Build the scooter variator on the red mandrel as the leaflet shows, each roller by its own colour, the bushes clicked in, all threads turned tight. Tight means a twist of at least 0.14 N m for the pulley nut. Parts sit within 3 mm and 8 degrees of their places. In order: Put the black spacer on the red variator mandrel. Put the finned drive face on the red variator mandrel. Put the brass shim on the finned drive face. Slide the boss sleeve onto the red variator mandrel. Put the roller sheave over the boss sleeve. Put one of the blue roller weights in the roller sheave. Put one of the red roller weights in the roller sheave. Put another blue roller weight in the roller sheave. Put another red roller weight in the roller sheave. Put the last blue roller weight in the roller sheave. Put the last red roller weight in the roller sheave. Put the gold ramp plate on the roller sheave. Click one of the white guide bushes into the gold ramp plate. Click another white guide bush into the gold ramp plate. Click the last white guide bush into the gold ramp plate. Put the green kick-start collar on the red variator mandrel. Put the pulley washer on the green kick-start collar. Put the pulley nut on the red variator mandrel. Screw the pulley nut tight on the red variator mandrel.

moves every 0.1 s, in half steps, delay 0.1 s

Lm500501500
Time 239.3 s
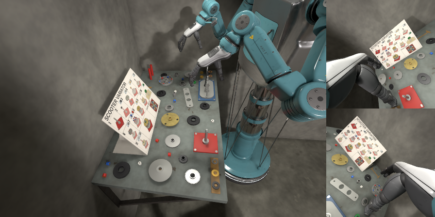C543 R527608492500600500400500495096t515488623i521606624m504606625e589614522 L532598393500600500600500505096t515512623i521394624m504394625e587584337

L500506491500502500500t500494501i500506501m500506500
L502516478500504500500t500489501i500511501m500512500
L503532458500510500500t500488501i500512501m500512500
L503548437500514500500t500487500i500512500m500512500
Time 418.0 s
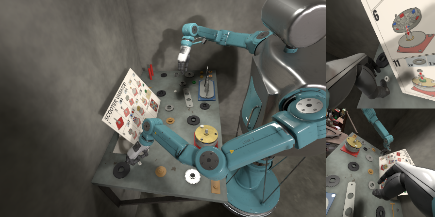C543 R516633471500600500444500417010t515529625i515565626m506543574e584613523 L450680357500600500584500555014t517474607i517432608m506457574e525625320

L497526499
L500528500
L500526500
L500520500
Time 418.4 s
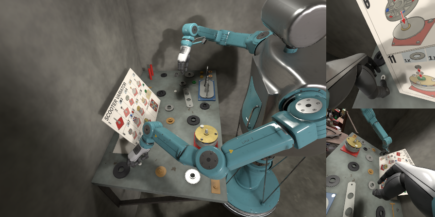C543 R516633471500600500444500417010t515529625i515565626m506543574e584613523 L450686357500600500584500554014t517474607i517432608m506457574e526628322

L499510498
L500504500
hold
hold
Lt500495500i500505500
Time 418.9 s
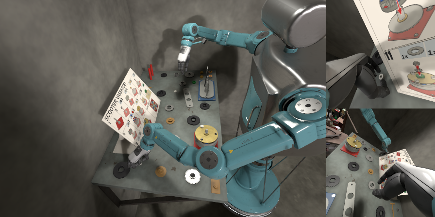C543 R516633471500600500444500417010t515529625i515565626m506543574e584613523 L450687357500600500584500555014t517474607i517432608m506457574e526628322

hold
Li501505500
Li501505500
Li501505500
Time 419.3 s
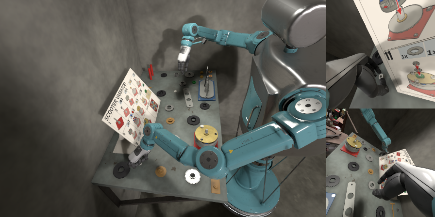C543 R516633471500600500444500417010t515529625i515565626m506543574e584613523 L450687357500600500584500554007t517469607i518438608m506457574e526628322

Lt500498500i500505500
Lt500497500i500505500
Lt501499500i500501500
Lt501498498i501504498
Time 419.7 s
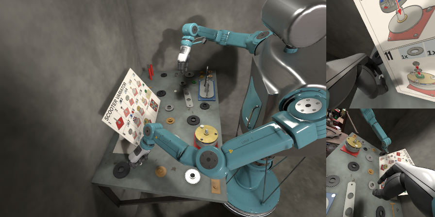C543 R516633471500600500444500417010t515529625i515565626m506543574e584613523 L450687357500600500584500554004t517468607i518442609m506457574e526628322

Lm500500498
Lt501496498i501505498m500500497
Lt500496498i501506497m500500497
Lt500495498m500500497
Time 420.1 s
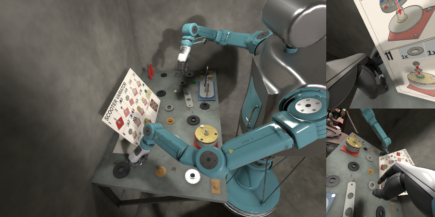C543 R516633471500600500444500417010t515529625i515565626m506543574e584613523 L450687357500600500584500554003t518468607i519442608m506456571e526628322

Lt500494497m500500497
Li501507496m500500497
Lt500495497i501506497m500500497
Lm500500497
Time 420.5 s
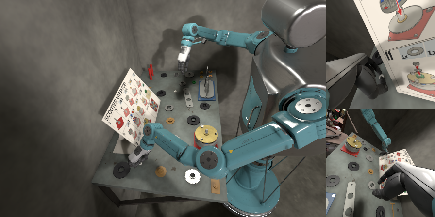C543 R516633471500600500444500417010t515529625i515565626m506543574e584613523 L450687357500600500584500554003t518468607i518442608m506456567e526628322

Lm500500497
Lm500500497
hold
hold
L500488500m500499499
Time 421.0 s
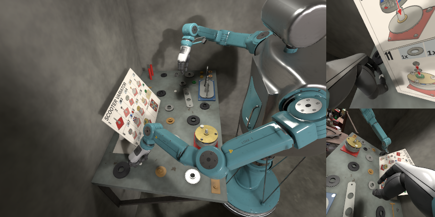C543 R516633471500600500444500417010t515529625i515565626m506543574e584613523 L450687357500600500584500555003t518467607i519442609m506456564e526628322

L502474499500502500500
L513456502500510500500
L531448507500522500500e504480448
L557448513500542500500e515480425
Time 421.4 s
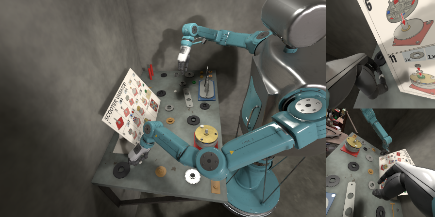C543 R516633471500600500444500417010t515529625i515565626m506543574e584613523 L452681357500600500587500550004t518467607i519442609m506455563e526626316

L578458515500558500500t500494497i501508496e528484411
L591466518500566500500t500493496e535486412
L593474519499568498500t501492496i502510495e536484422
L593478521501568497500t501491495i502511494e536482431
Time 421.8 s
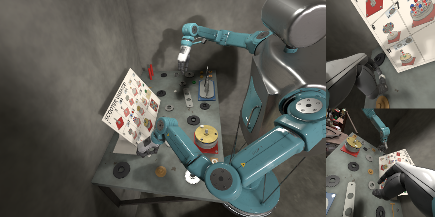C543 R516633471500600500444500417010t515529625i515565626m506543574e584613523 L468672361499600500599501511004t517467607i518442609m506455563e533622299

L593478521501568497500t501489494e535480437
L594480521501568497500i502512493e534478444
L592480520499568498500
L592478520499568498500
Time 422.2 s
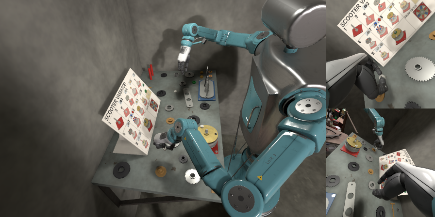C543 R516633471500600500444500417010t515529625i515565626m506543574e584613523 L487668365499600500593500463004t517467607i520442609m506455563e540618287

L593478521501568497500
L593476521502568499500
L592478520502568499500
L590480521501568497500
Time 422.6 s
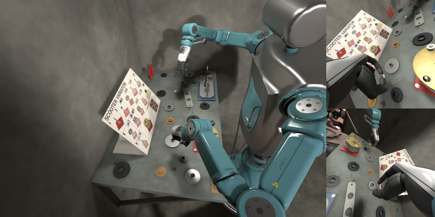C543 R516633471500600500444500417010t515529625i515565626m506543574e584613523 L507663369499600500565500424003t517467607i522442609m506455563e545614280

L587484520501566497500
L575490517499556498500
L558500512500544500500
L533512507502526499500
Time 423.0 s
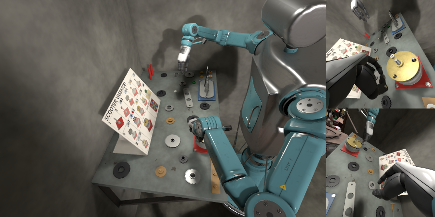C543 R516633471500600500444500417010t515529625i515565626m506543574e584613523 L524660373499600499527500404003t517467607i522442609m506455563e545612279

L514520504
L501516502
L498506501499500498500
hold
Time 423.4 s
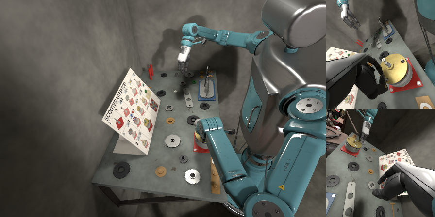C543 R516633471500600500444500417010t515529625i515565626m506543574e584613523 L526663374500600500519500402003t517467607i522442609m506455563e546614279

L500500500
hold
Lt502489494
hold
hold
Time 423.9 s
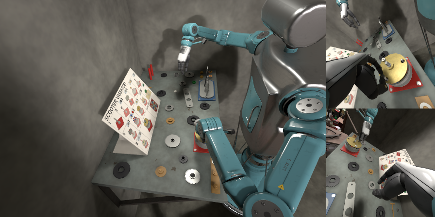C543 R516633471500600500444500417010t515529625i515565626m506543574e584613523 L526663374500600500519500402003t518467607i522442609m506455563e546614280

L500500500500500496500
L497500499501500488500
L496502500503500480500e493494504
L498502501502500474500
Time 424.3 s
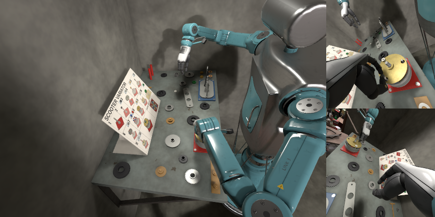C543 R516633471500600500444500417010t515529625i515565626m506543574e584613523 L526663373508600501519499402003t518467607i522442609m506455563e545613280

L498500501503500471500
L498500501502500474500
L497504499501500481500
L497510499501500488500t503489494
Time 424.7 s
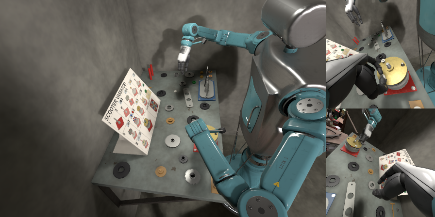C543 R516633471500600500444500417010t515529625i515565626m506543574e584613523 L527663374526597502519497402003t518467607i522442609m506455563e543614282

L500512500
L500514500
L500514500
L500514500
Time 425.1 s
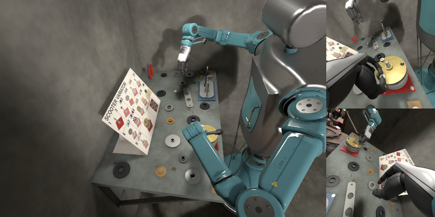C543 R516633471500600500444500417010t515529625i515565626m506543574e584613523 L527666374528596502519497402003t518467607i522442609m506455563e543615282

hold
hold
hold
L500508500t504482490i501517488m500500501
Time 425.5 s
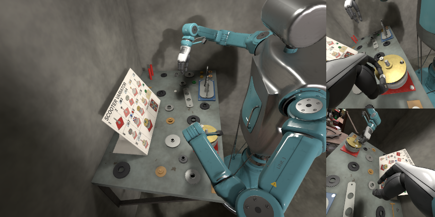C543 R516633471500600500444500417010t515529625i515565626m506543574e584613523 L527667374528596502519497402003t518467607i522442609m506455563e543615282

L500514500t504475483i502523481
L500518500t505476484i503522483m500499500
L500522500t504475482i505522484
L502528499t503474482m500500499
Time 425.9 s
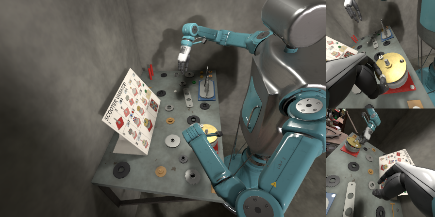C543 R516632471500600500444500417010t515529625i515565626m506543574e584613523 L526668374528596503519497402004t520468608i519443607m506455563e543616283

L502532499t501474482i505523484
L502532499
hold
hold
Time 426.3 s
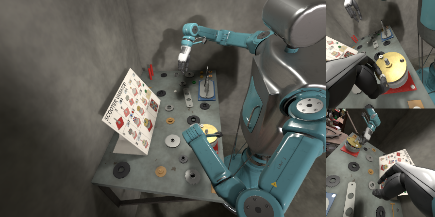C543 R516633471500600500444500417010t515529625i515565626m506543574e584613523 L526669374527596503519498402004t521468607i519442607m506455563e543616283

L504520498
L504510498
L502502499
L502496499
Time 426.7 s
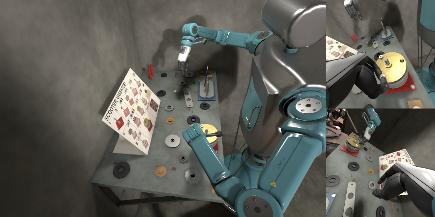C543 R516633471500600500444500417010t515529625i515565626m506543574e584613523 L526668374528596502519497402004t520468608i519442608m506455563e543616283

L502494499
hold
hold
hold
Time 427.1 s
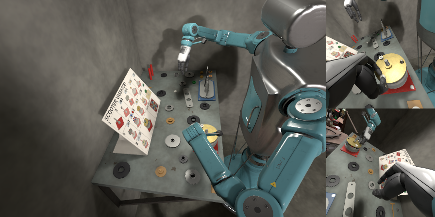C543 R516633471500600500444500417010t515529625i515565626m506543574e584613523 L527668374528596502519497402004t519468608i519443609m506455563e543616283

Lt501485492i502513492
L500502500t500501500i500501500
Li499499500
L502500499t500502500
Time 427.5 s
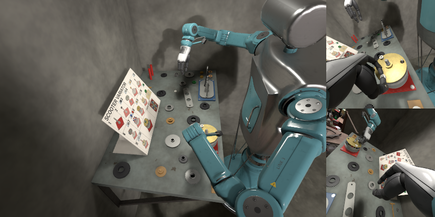C543 R516633471500600500444500417010t515529625i515565626m506543574e584613523 L527668374528596502519497402004t518468608i520443609m506455563e543616283

Lt500503500i498497500
Lt500504500i499496500
Lt499507500i498489499m500501504
Lt499504500m500501506
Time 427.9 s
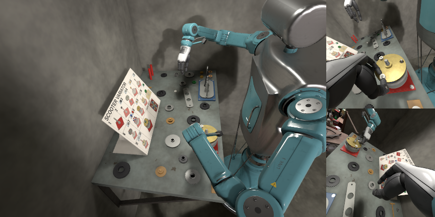C543 R516633471500600500444500417010t515529625i515565626m506543574e584613523 L527668374528596502519497402011t518473608i518437608m506456563e543616282

L501498502t499502498i499495499m500500506
L501486502m500500506
L500470500t499499499m500500506
L499450498t500499500
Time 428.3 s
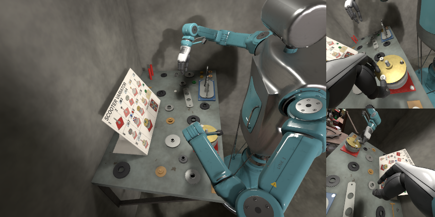C543 R516633471500600500444500417010t515529625i515565626m506543574e584613523 L527665374528596502519497402015t517474606i517432608m506456572e543615282

L500432500
L501422502m500500501e492464497
L500424500
L500440500
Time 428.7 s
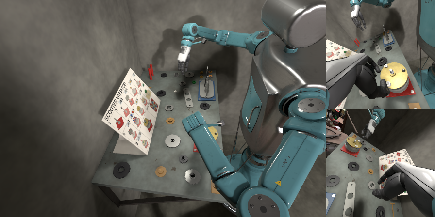C543 R516633471500600500444500417010t515529625i515565626m506543574e584613523 L527650374528596502519497402014t517474606i517432608m506456574e542608282

L500460500
L500480500
hold
hold
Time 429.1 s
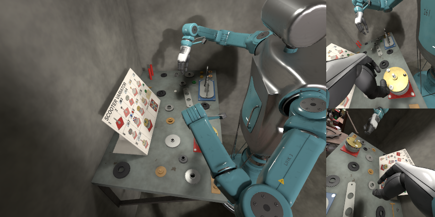C543 R516633471500600500444500417010t515529625i515565626m506543574e584613523 L527644374528596502519497402014t517473606i517432608m506456574e541606282

hold
B500499503
B499496512
B497491526
B496486541
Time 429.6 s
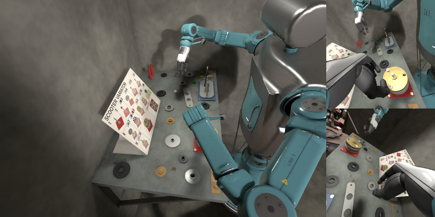C543 R514633468500600500447500415010t515529625i515565626m506543574e580613523 L528644372528596503523497403014t517473606i517432608m506456574e546607281

B496482553
B496479562
B495477568
B495475572
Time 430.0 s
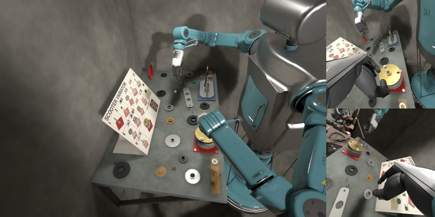C543 R505633457500600500463500407010t515529625i515565626m506543574e560613522 L536644364527596508540497408014t517473606i517432608m506456574e571607278

B495475572
B495476569
B496479563
L500500500 B496482555
